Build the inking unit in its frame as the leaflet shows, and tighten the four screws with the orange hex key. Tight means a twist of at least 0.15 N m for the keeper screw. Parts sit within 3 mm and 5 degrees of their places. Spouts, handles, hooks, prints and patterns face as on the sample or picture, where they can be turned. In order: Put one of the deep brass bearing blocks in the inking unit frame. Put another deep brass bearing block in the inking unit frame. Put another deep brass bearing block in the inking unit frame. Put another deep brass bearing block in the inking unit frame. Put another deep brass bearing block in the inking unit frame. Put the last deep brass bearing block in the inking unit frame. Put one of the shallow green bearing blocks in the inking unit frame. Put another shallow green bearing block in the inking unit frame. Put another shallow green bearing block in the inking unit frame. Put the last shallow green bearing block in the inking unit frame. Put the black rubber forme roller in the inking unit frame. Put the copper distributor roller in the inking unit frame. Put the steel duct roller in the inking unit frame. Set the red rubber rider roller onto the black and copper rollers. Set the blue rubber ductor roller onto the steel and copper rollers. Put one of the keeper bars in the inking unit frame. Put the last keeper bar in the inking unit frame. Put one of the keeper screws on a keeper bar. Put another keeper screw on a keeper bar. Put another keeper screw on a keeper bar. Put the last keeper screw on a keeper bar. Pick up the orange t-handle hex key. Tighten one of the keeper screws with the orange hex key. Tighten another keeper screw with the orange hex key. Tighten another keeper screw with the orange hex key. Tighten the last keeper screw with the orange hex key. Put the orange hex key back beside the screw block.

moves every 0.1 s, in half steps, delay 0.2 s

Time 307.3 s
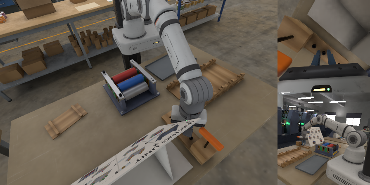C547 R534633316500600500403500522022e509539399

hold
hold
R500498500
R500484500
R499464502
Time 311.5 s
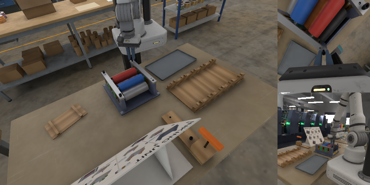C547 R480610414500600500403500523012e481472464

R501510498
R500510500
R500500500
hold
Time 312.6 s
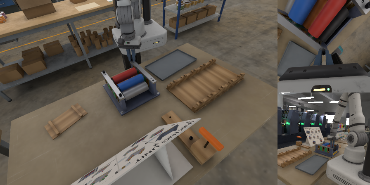C547 R480612414500600500403500523012e481472462

hold
hold
R500486500500502500500
R501468498500506500500
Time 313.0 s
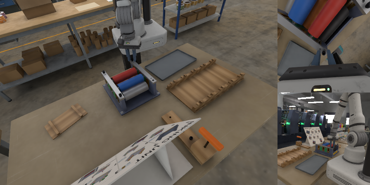C547 R480612414501600500403500523022e481473462

R510462480498516499500
R521468459498528499503
R529480443498534499500
R533490441498536499500
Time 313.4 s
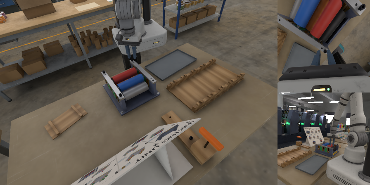C547 R483605410501600499406501534022e482471466

R533494441498536499500
R533496441497536496500
R533498441497536496500
R533500441497536496500
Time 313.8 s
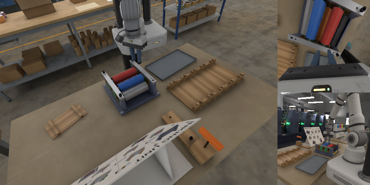C547 R490603397502600498419503558025e484473459

R534500439497536496500
R532500438497536496500
R531500440497536496500
R533500441499536497500
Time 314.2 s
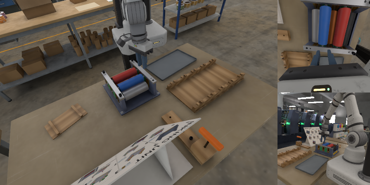C547 R497603383503600496438505578025e487477450

R533498441499536497500
R533500441497536496500
R531500440497536496500
R533498441497536496500
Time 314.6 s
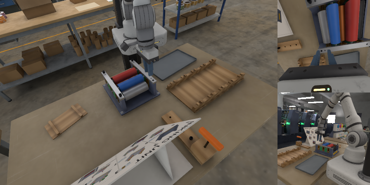C547 R504603370504600494462507592025e490482442

R533498441498536495500
R533500441498536495500
R531500440498536495500
R534500439498536495500
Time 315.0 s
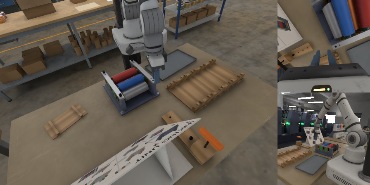C547 R512603357505600492489509599025e493487434

R534500439498536495500
R533500441500534496500
R531498440500536496500
R533498441498536495500
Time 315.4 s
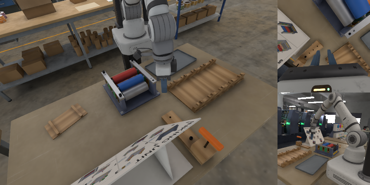C547 R519603344507599490517509598025e497494426

R533504441498536495500
R533508441498536495500
R530518441499536493500
R528526447499534493500
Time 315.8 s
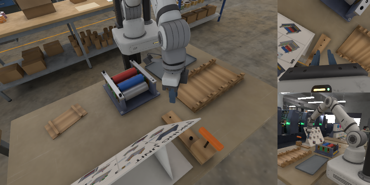C547 R526604330507599488543508590025e501503418

R526538455499534493500
R523548460499536493500
R518556469501536494500
R511560479501536494500
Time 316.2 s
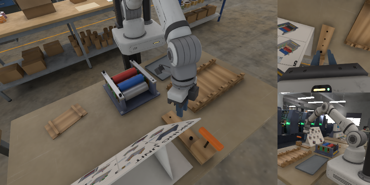C547 R532612320509599486566504575025e504515410

R506556488498532495500
R504548493498524495500
R503532499500516496500
R500518500501510498500
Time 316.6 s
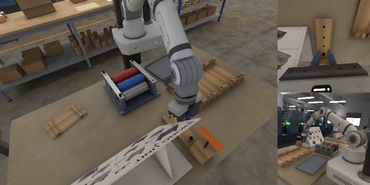C547 R534624317510598484582501557025e505523405

R500508500500506500500
R500504500
hold
hold
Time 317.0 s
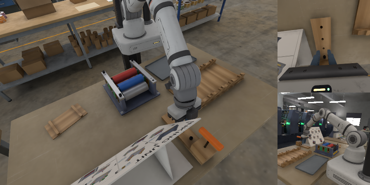C547 R534627316510598484585500553025e506524405

R506502489
R513506480
R517510475
R518510473
